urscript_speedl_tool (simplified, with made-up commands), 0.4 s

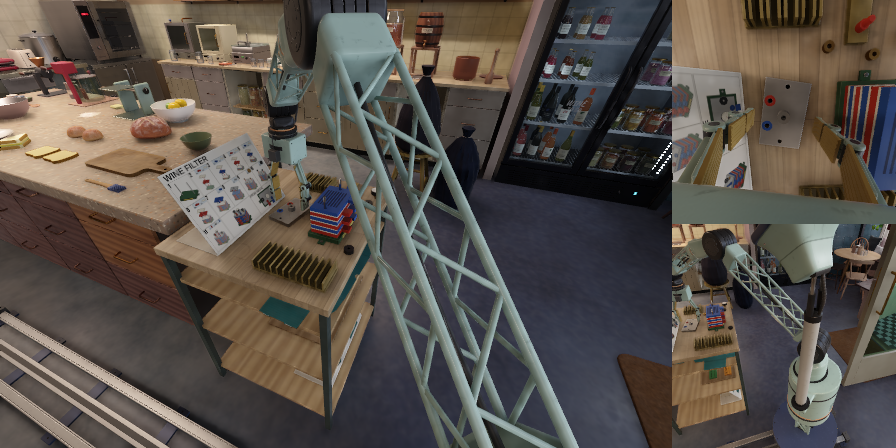R -164 553 887, 0 100 0, 84 0 -54, 114. Base. Head -16 37. Camera 1465, 0 60 80, 100 0 0

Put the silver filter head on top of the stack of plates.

speedl(in_tool([0.000, 0.000, 0.027, 0.00, 0.00, 0.00]), a=5)
rq_move(90)
set_base([0.000, 0.000, 0.000])
set_head([0.00, 0.00])
